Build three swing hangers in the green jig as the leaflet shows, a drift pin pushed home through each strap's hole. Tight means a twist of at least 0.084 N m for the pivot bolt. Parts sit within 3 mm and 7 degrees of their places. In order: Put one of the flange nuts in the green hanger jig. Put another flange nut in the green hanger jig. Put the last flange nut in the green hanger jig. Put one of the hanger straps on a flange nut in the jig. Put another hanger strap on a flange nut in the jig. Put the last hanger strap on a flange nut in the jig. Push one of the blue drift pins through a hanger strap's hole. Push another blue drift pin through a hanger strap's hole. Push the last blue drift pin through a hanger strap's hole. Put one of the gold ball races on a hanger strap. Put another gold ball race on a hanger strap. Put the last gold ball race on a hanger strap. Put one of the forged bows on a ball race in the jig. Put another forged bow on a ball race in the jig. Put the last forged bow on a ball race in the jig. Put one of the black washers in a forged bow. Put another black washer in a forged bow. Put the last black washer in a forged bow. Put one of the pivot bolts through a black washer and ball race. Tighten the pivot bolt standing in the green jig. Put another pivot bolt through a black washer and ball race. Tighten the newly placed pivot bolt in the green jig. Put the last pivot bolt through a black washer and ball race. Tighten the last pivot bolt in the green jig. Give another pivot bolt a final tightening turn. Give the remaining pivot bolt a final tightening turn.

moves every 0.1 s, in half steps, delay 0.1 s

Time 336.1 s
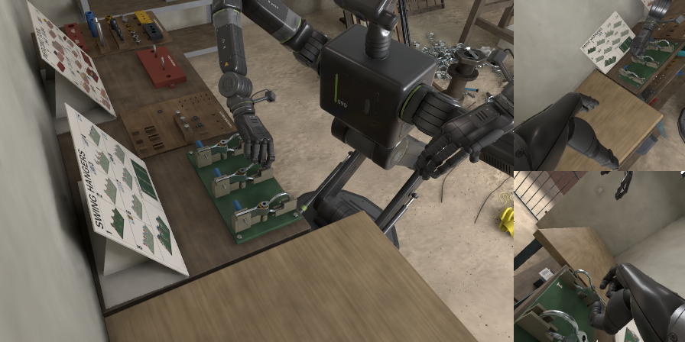C545 R506689445497589455553463424014t517526607i517567608m507543574r490541566l479539560e485611546 L598637397500600500598500521096t515512623i521394624m504394625r487393622l472396602e666651399

R460496546508502499500e488516551
R462494543508502499500e489520553
R456494548508500499500e487526559
R451494554510502501500e488530567
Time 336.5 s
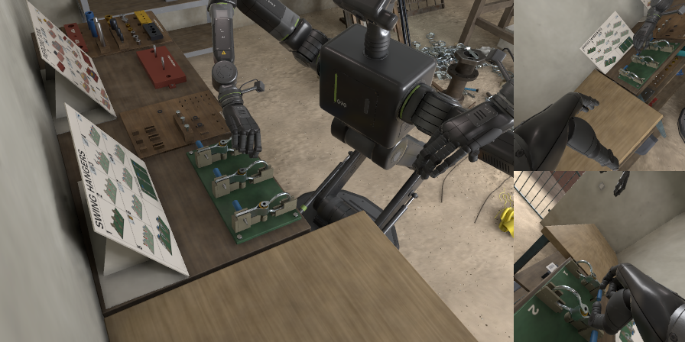C545 R498688454497591459552467421014t517526607i517567608m507543574r490541566l479539560e483613557 L597637398500600500598500521096t515512623i521394624m504394625r487393622l472396602e666651399

R443496563510502501500e490534571
R434498574512502499500e493542577
R425500585514502499500e497548579
R419502587514504499500e501550576
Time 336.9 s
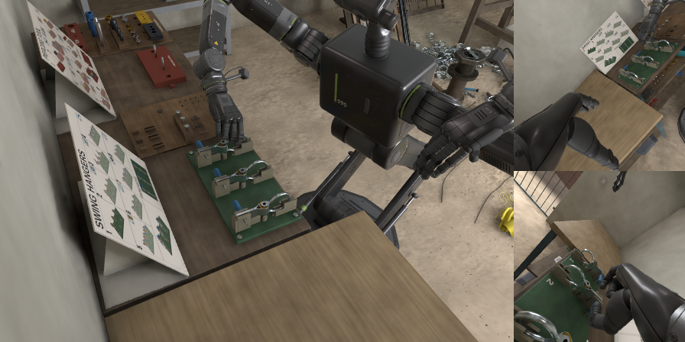C545 R486688467497594466551472419014t517526607i517567608m507543574r490541566l479539560e481621572 L597637398500600500598500521096t515512623i521394624m504394625r487393622l472396602e666651399

R419502587514502499500e500556568
R419504587514502499500e499564562
R419506587514502499500e501568556
R419508587514502499500e500566542
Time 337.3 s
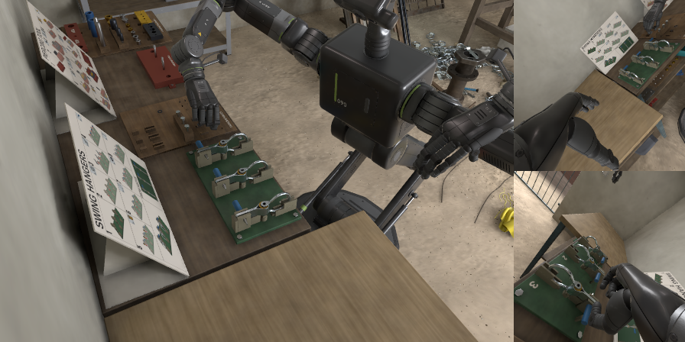C545 R469689485497597475549479415014t517526607i517567608m507543574r490541566l479539560e481633587 L597637398500600500598500521096t515512623i521394624m504394625r487393622l472396602e666651399

R419510587514502499500e501560534
R421512587514502499500e500548522
R421514587514502499500e497546514
R421516585514502499500e497538508
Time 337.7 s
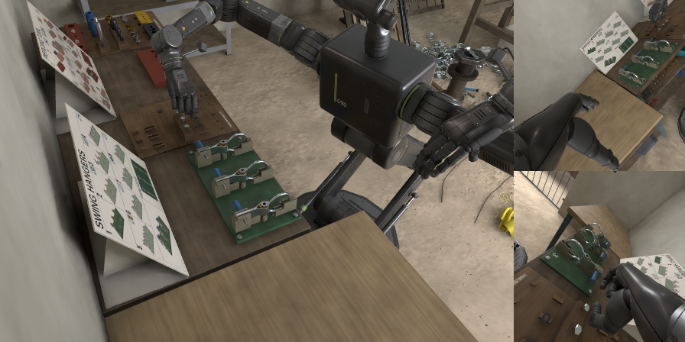C545 R453692503498599484547487413014t517526607i517567608m507543574r490541566l479539560e481646594 L597637398500600500598500521096t515512623i521394624m504394625r487393622l472396602e666651399

R421520585514502499500
R423522581512500499500
R425526579512500499500
R428532577512500499500
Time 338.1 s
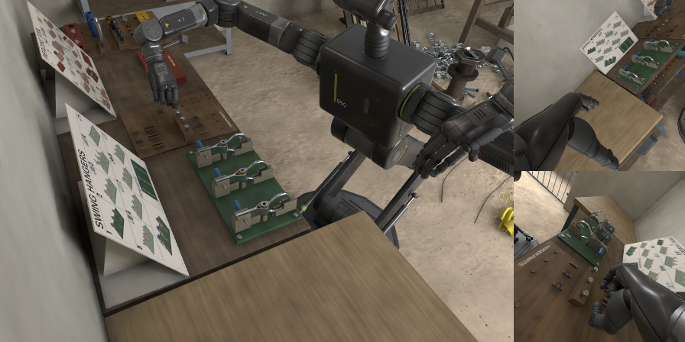C545 R437696521499600493545494411014t517526607i517567608m507543574r490541566l479539560e480651595 L597637398500600500598500521096t515512623i521394624m504394625r487393622l472396602e666651399

R436536570510500499500
R448532553508500501500
R465526535506500501500
R483514518
